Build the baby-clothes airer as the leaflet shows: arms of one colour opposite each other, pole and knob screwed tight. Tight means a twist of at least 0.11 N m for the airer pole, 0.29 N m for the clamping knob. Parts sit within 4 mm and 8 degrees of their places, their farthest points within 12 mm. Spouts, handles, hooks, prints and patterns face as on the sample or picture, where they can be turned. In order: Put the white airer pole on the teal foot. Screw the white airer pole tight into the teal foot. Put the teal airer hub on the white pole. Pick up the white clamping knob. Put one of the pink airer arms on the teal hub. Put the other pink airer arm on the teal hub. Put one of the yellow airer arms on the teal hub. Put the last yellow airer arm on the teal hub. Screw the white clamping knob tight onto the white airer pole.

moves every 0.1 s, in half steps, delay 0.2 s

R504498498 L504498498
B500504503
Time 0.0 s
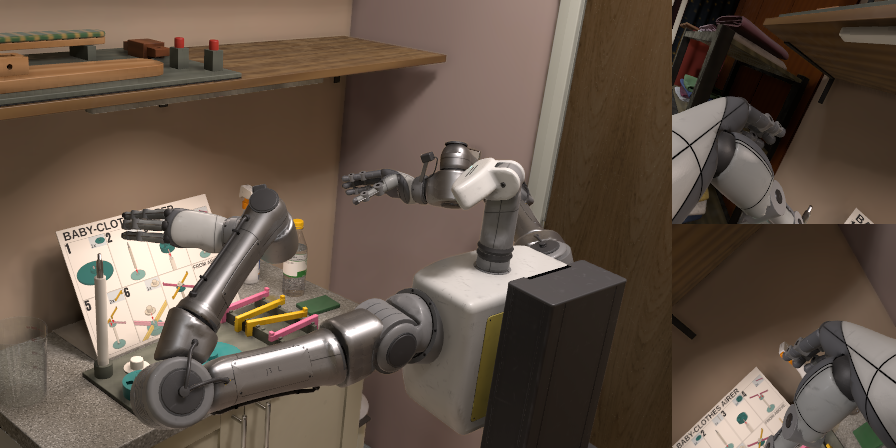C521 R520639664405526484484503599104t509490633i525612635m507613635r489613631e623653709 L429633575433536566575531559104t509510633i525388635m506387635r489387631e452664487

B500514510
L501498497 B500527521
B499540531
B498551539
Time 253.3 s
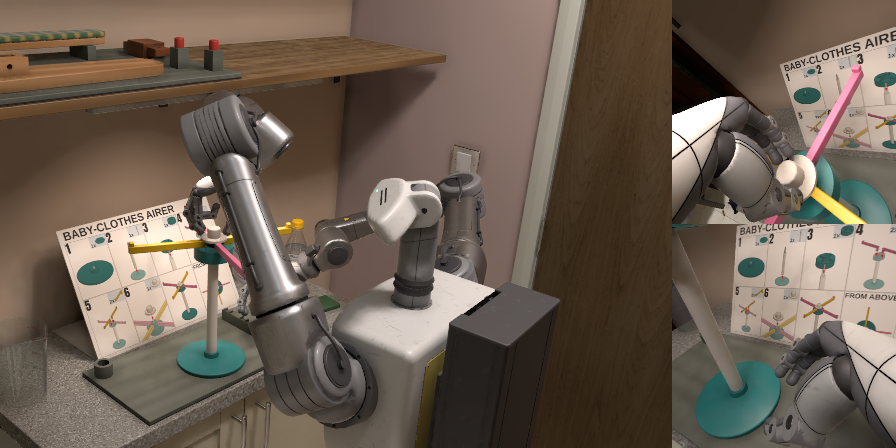C521 R470707634466575443414500551046t514520634i526581635m507582635r489544571e587643675 L448650617500600500600500498035t514475634i525424635m507424635r489456571e462578532

Lt501496500i500503500m500505500
Li500503500m500505500
Lt500501500i500503501m500501500
Li500503501
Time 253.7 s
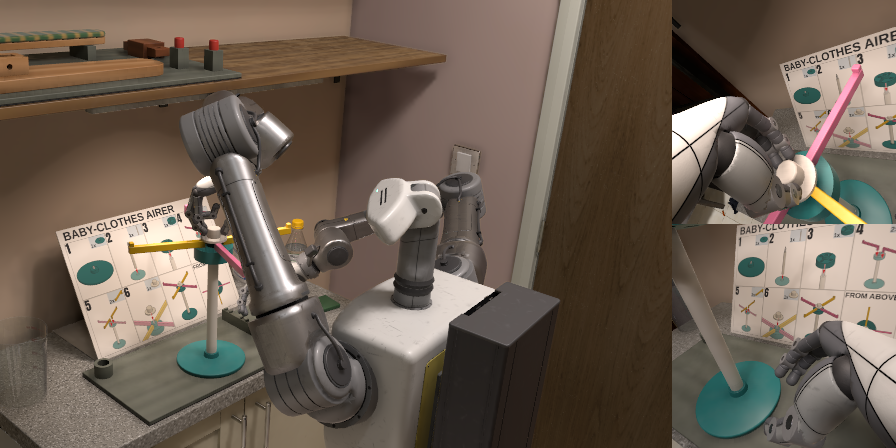C521 R470707634466575443414500551046t514520634i526581635m507582635r489544571e587643675 L448650617500600500600500498025t515470634i525428635m507430635r489456571e462578532

Li500504500
L501500497i500506500
Lt500499500i500502500m500501500
Lt502483496i499509497m499509497r500500498
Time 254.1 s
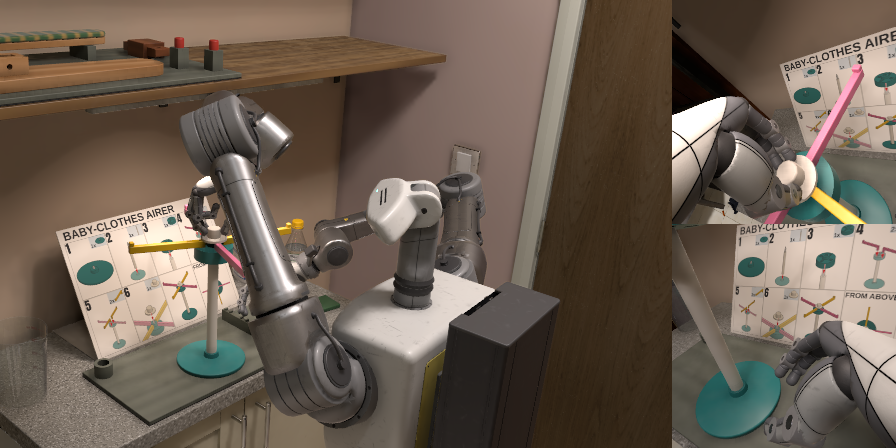C521 R470708634466575443414500551046t514520634i526581635m507582635r489544571e587643675 L448650617500600500600500498023t515471634i526432636m507431636r489456571e462578532

Lt504467488i497516493m499516493r500500497
Lt505457480i496522490m499521489r500500497
L500502496t504465485i497518493m499517492r500500497
L500506496t503469488i498517494m499515493r500500497
L500512496500502500500t503469488r500500497
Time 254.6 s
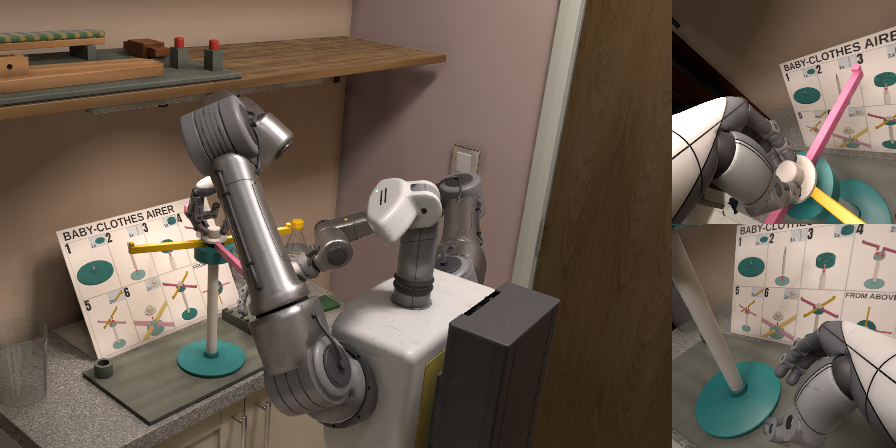C521 R470708634466575443414500551046t514520634i526581635m507582635r489544571e587643675 L448650617500600500600500498018t516468634i525433635m507433635r489456568e462578532

L498516496500506500500t503466485i497519493m499517492r500500497
L498518496500514500500t504462482i496521491m499519490r500499497
L498518496498524501500t504460481i496522491m499520490r500499497
L498518496497536499500t505460480i497521491r500499497e478504482
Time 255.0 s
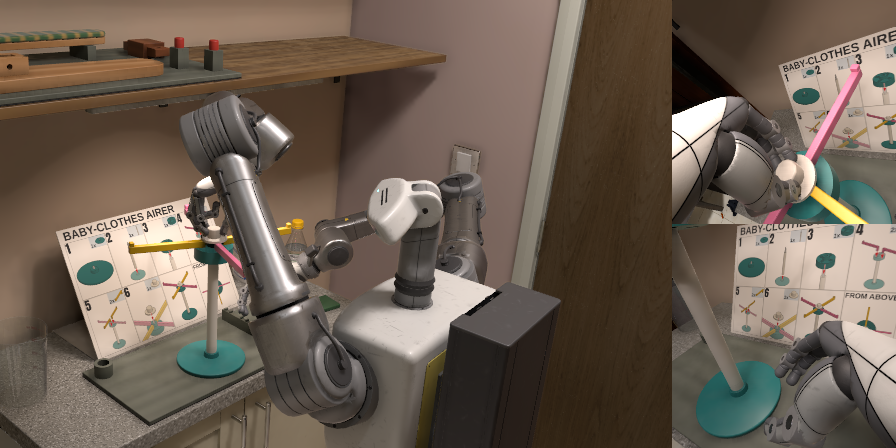C521 R470707634466575443414500551046t514520634i526581635m507582635r489544571e587643675 L448650617500600501600500496018t516468634i526434635m506433635r489456565e461578532

L498518496499548498500t505460481
L497516495500556500500t505461481m502519491r500499498
L496516495500558500500t505462482
L496516495499552498500t505462482r499498499
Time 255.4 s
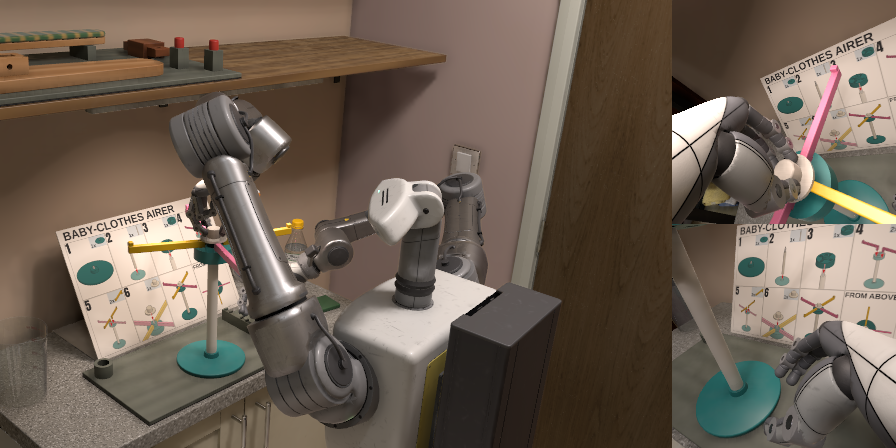C521 R470707634466575443414500551046t514520634i526581635m507582635r489544571e587643675 L448651617499600501595501469016t516466633i528435635m503433634r489455561e455578524

L496516495499542498500t505462481i494519492
L496516497499528498500t505462481
L496516497500516500500t505462482
Lt505462482i496520492
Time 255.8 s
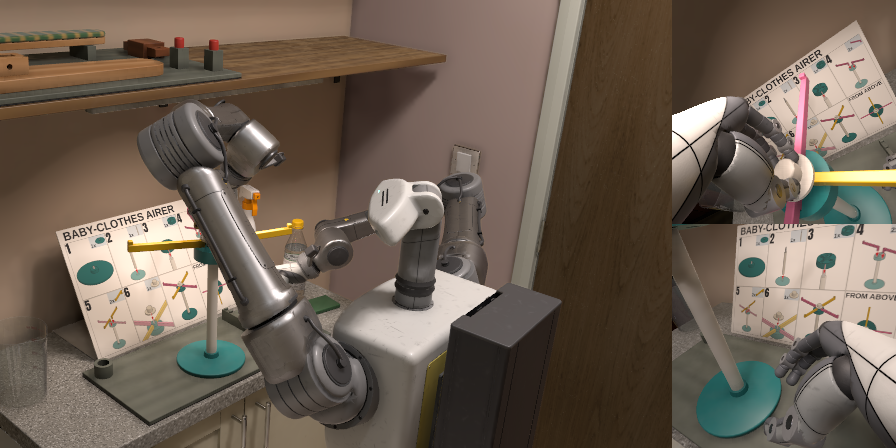C521 R470707634466575443414500551046t514520634i526581635m507582635r489544571e587643675 L448650617499600501581501442016t516466633i528435635m504432634r489453560e448580519

L496516495t505462482
Lt505462482
Lt505462482
Lt505462482
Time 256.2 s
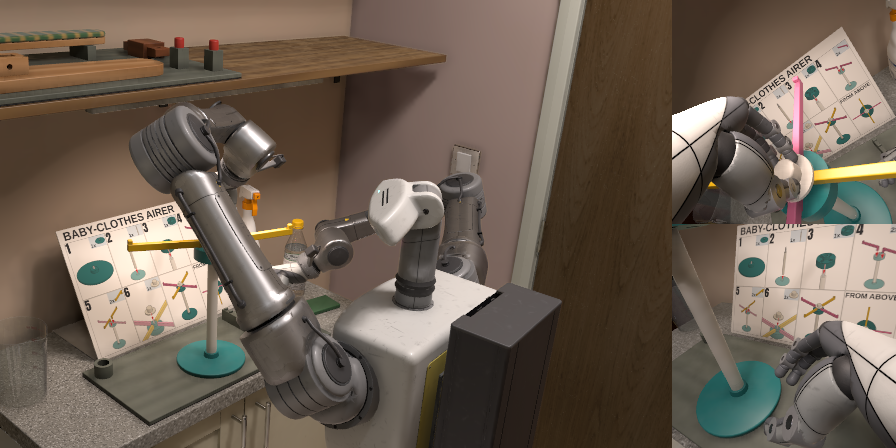C521 R470707634466575443414500551046t514520634i526581635m507582635r489544571e587643675 L448650617499600501578501437016t516466633i527434635m504432635r488453560e447581518

R496498497 Lt505462482
Lt505462482
Lt505462482
Lt505462482
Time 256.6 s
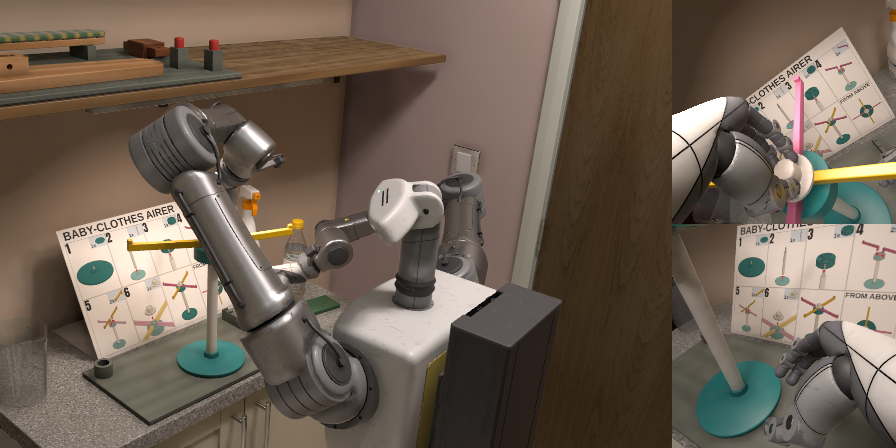C521 R470707634466575443414500551046t514520634i526581635m507582635r489544571e587643675 L448650617499600501578501437016t516466633i527434635m504432635r488453560e446581518

Lt505462482
Lt505462482
Lt505462482
L496516495497500499500t505462482
Lt505462482
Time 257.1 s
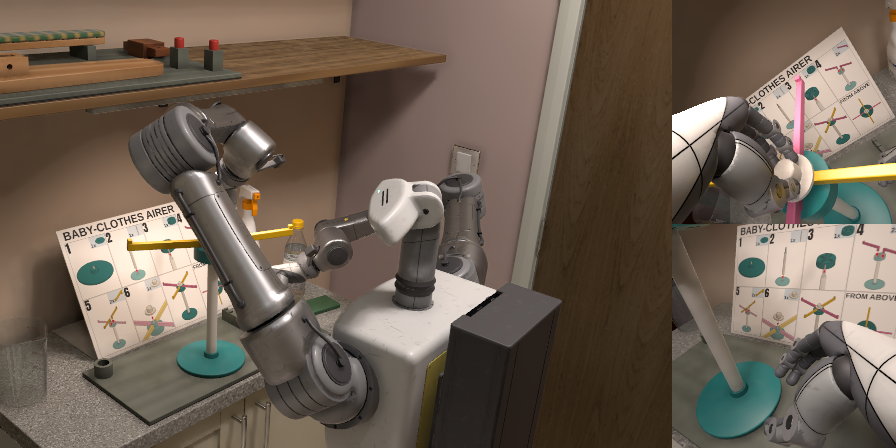C521 R470707634466575443414500551046t514520634i526581635m507582635r489544571e586643675 L448650617499600501578501437016t516466633i527434635m504432635r488453560e446581518

Lt505462482
Lt505462482
L496516495500506500500t505462482
L496516495500516500500t505462482
L496516495499528498500t505462482e472518487
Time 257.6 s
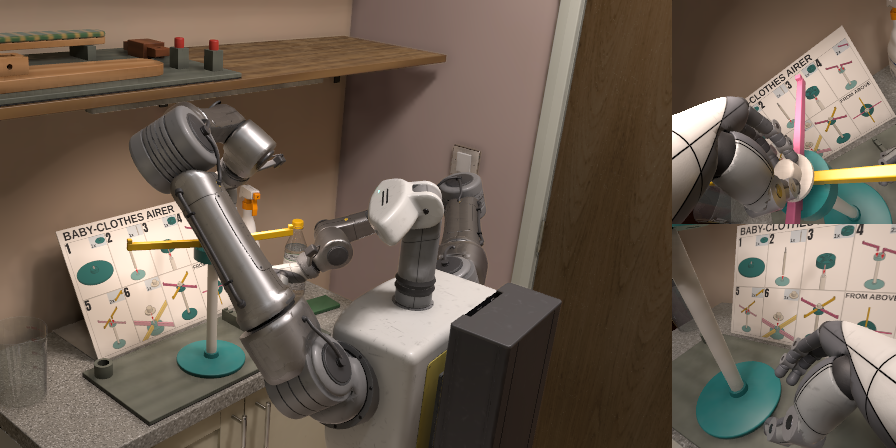C521 R470707634466575443414500551046t514520634i526581635m507582635r489544571e586643675 L448650617499600500578501437016t516466633i527434635m504432635r488453560e447581518

L494516496497542499500t505462482e457528481
L495516498497552499500t505462482e445538478
L495516498499558498500t505462482e438548477
L496516497499556498500t505461482
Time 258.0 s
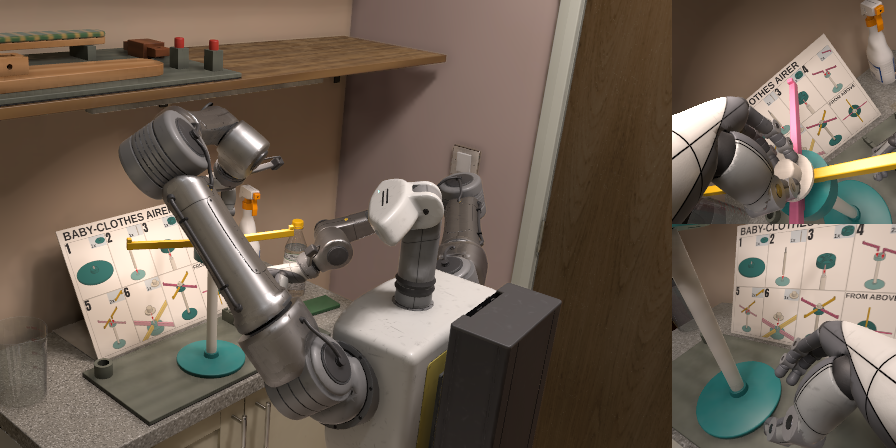C521 R470707634466575443414500551046t514520634i526581635m507582635r489544571e586643675 L448650617499600500566501425016t516466633i527434635m504432635r488453560e442583515

L497516499500546500500t505461481
R500500500 L499516498499534498500t505461481
Lt505461481
L502514499t505461481
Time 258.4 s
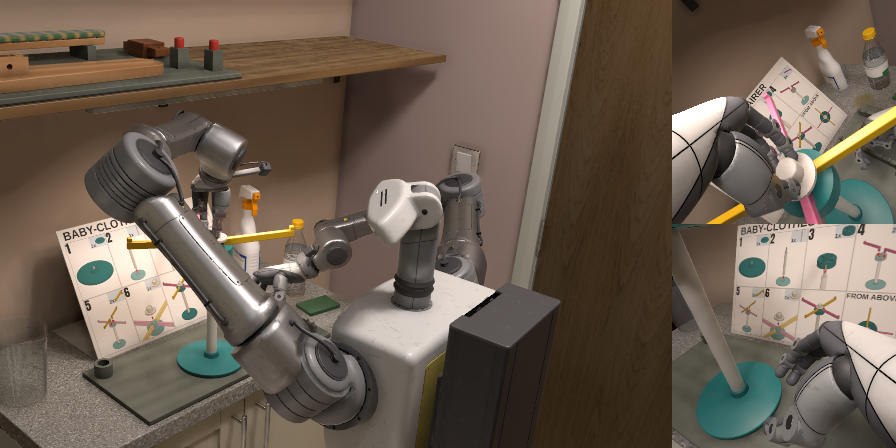C521 R470707634466575444414500551046t514520634i526581635m507582635r489544571e587643675 L448651617499600501537501407016t516467633i527432635m504435634r488453560e432591510

Lt505461481
Lt505461481
L502514499498504501500t505461481
Lt505461481
R502500499 Lt505461481
